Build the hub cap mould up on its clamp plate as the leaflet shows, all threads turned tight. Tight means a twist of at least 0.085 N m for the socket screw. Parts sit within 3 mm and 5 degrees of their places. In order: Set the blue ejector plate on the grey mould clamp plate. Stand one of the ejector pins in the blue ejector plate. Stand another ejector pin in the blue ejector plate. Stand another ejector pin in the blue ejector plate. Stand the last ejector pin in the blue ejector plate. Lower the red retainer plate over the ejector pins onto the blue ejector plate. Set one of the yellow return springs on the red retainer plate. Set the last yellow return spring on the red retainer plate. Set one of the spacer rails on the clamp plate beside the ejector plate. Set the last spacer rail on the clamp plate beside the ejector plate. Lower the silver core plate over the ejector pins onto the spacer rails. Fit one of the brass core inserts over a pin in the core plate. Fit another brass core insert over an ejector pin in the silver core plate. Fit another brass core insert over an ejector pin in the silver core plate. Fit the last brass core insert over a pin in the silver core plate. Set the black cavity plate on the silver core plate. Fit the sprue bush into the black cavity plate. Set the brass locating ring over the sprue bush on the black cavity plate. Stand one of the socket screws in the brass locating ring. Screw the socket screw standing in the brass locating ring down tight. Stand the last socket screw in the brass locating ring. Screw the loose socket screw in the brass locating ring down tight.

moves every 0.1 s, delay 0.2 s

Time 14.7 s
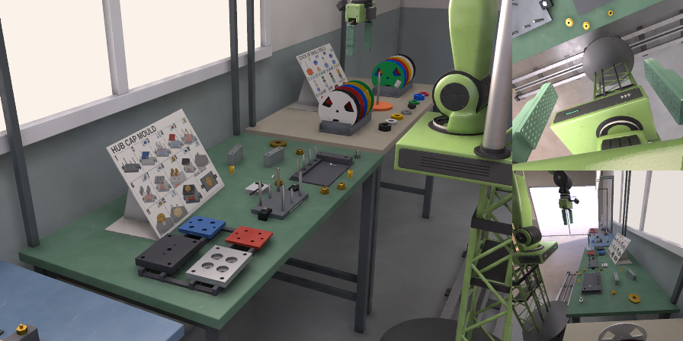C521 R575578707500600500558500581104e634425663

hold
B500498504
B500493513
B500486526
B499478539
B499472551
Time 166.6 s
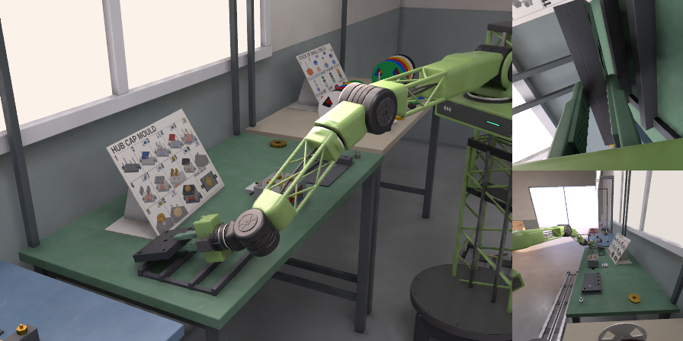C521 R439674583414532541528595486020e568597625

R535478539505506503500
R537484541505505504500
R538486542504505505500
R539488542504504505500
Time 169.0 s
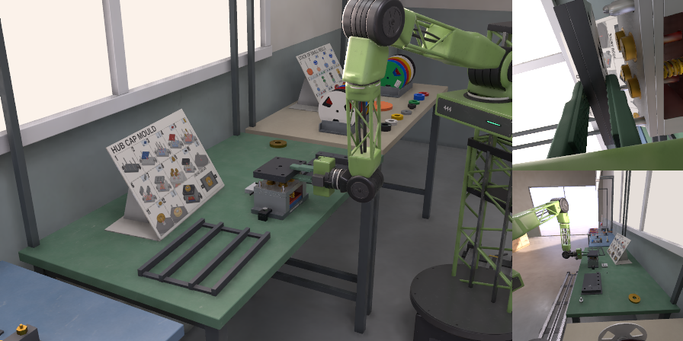C521 R517660667413502549501600499020e571544635

R500501500502499503500
R500503501
R500504500
R500503500501500502500
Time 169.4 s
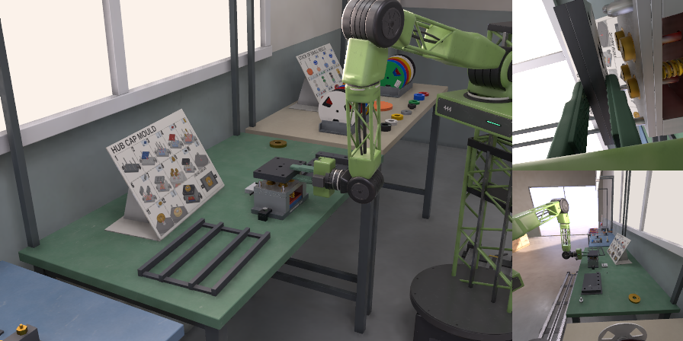C521 R517661667412500548500600500020e571545635

R500504500
R500504500501500502500
R501503500
R500503500501500502500
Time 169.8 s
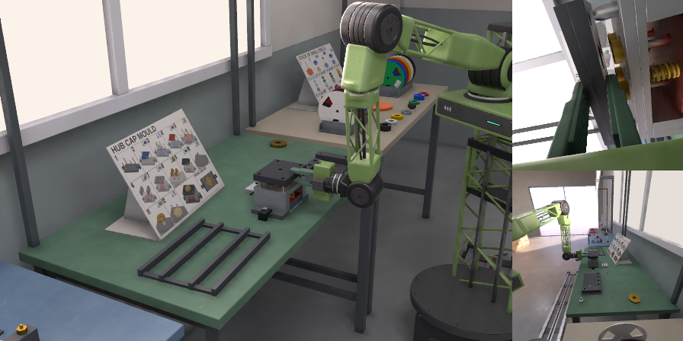C521 R517663667413499548499600500020e570549634

hold
hold
R500498500
hold
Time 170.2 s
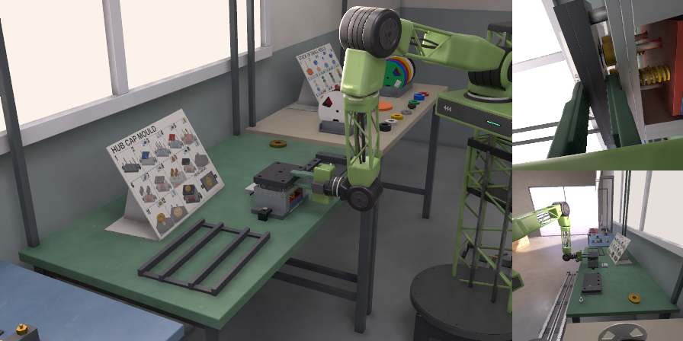C521 R517665667413498549498600501020e569551634

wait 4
R500499500500500500510
R500499500500500500505
hold
hold
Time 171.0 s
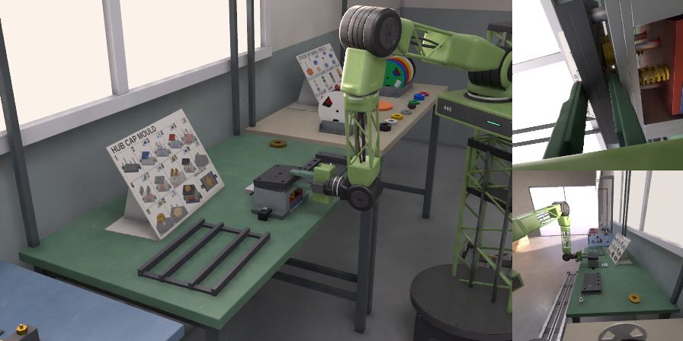C521 R517665667413499549499600500027e569550634

R501499500499499499500
R503499498497499495500
R505499498495500491500
R506500497493501488500
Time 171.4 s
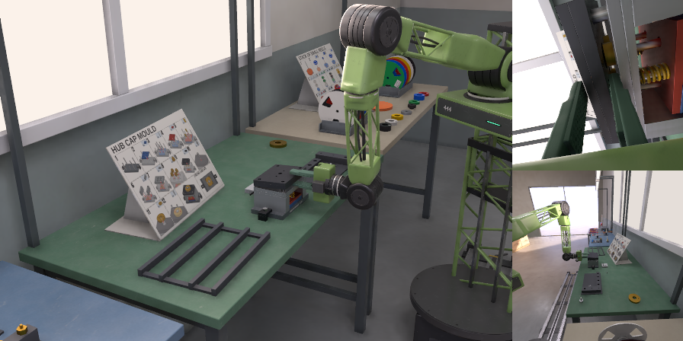C521 R517665667412502548501600499026e569549634

R506501497492500485500
R506502496491500484500
R506502497490500483500
R503504498489500482500
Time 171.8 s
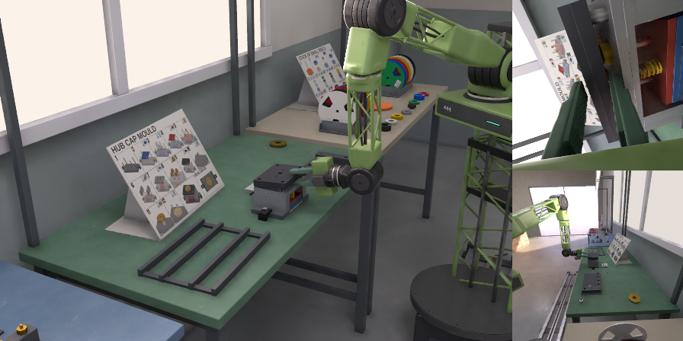C521 R518666667415523547520597489026e572538637

R503505498490499483500
R503507498491499485500
R505508497493500487500
R506505497495500491500
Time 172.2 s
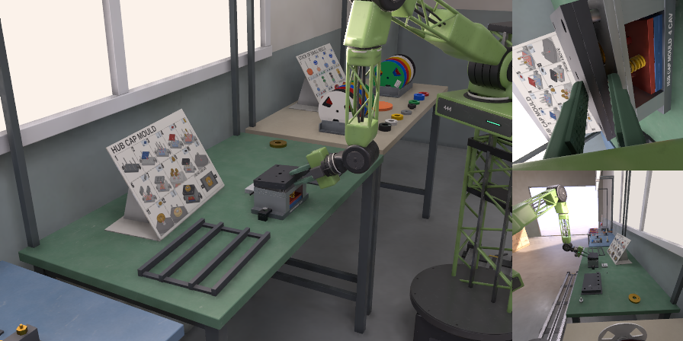C521 R519668666424549542543587476026e575523644

R506502497497500495500
hold
hold
hold
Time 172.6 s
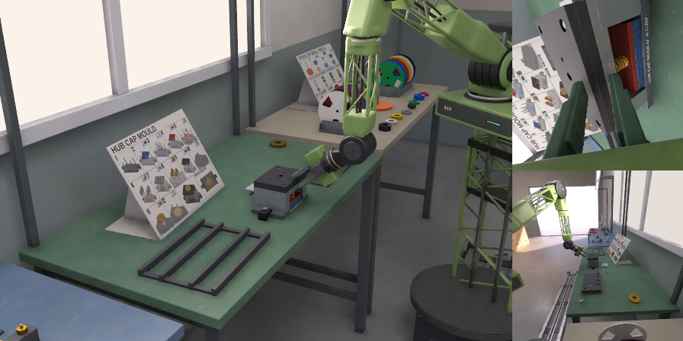C521 R522670664430560538553580471025e575517647

hold
hold
hold
R500501500
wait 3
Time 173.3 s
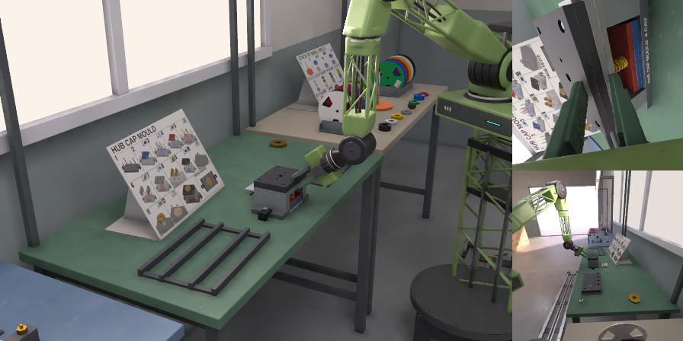C521 R522671665430560538553580471025e575517647

R500488500
R500477500
R500471501
R499474500
R500484500
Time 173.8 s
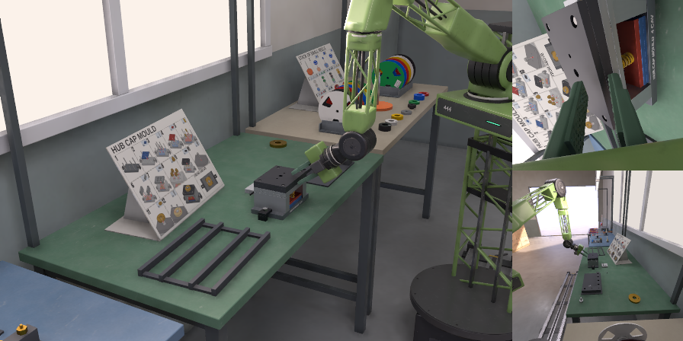C521 R522666665430560538553580471025e577513649

hold
hold
hold
hold
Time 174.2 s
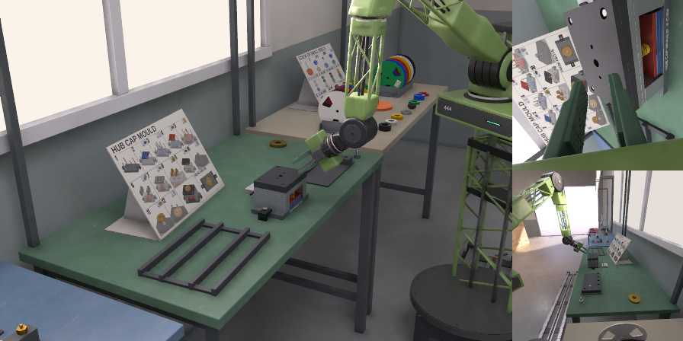C521 R522659665430560538553580471025e580506651

B496497499
B488491497
R500499501 B478485495
B470480493
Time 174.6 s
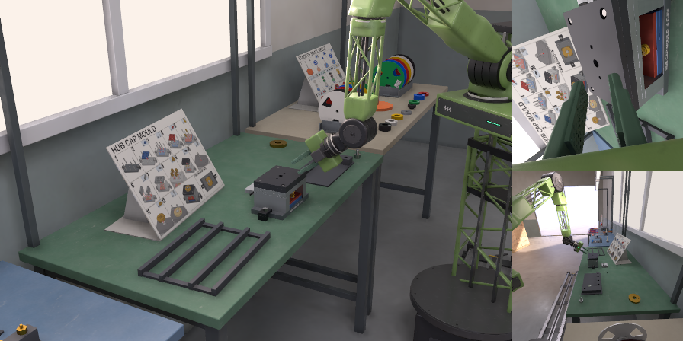C521 R522659665430560539553580471025e580506652

B463474492
B457469491
B452466489
B449463488
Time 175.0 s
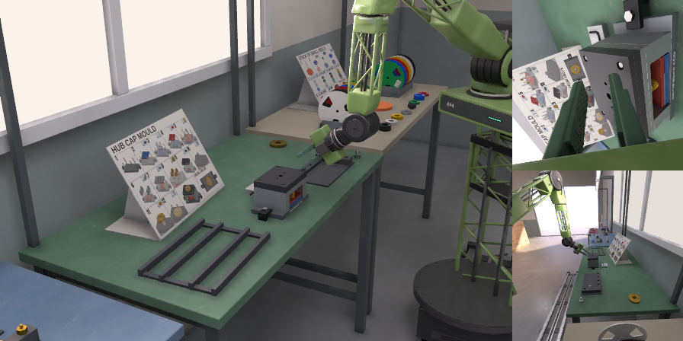C521 R527659682431560540552580470025e586506667

B447460488
B446459488
B447460488
B450461488
